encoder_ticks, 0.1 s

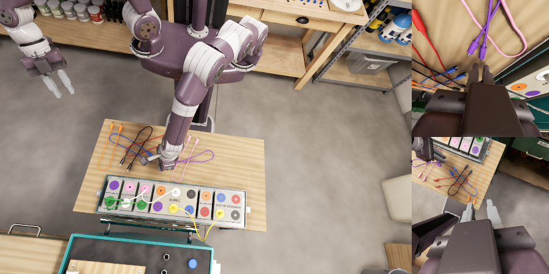R joints 55 9 14 116 -142 -47 66, 328 -400 288, 38 25 -89, 52 -85 -1, 30. L joints -30 65 1 90 -141 -15 -76, 468 -87 31, 10 -24 -97, 93 37 0, 12. Torso joints 817. Base. Camera 706 28 873, -42 6 -90, -8 99 11
2677,2147,2206,3373,432,1516,2793,30,1708,2784,2064,3076,443,1882,1186,12,817,0,0,2048

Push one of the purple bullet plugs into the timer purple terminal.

2677,2147,2206,3373,432,1515,2794,30,1708,2800,2070,3062,451,1890,1181,12,817,0,0,2048
